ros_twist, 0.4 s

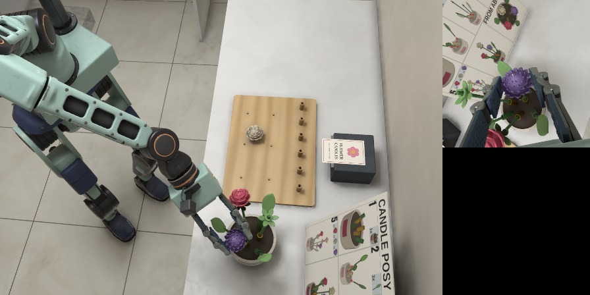R 698 -59 204, 68 -6 -73, -34 -91 -25, 48. Camera 916 -268 1162, -35 34 -87, 78 62 -7

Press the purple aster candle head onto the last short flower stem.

twist: {linear: {x: -0.001, y: -0.011, z: 0.037}, angular: {x: 0.00, y: 0.00, z: 0.00}}
gripper: {position: 0.038}
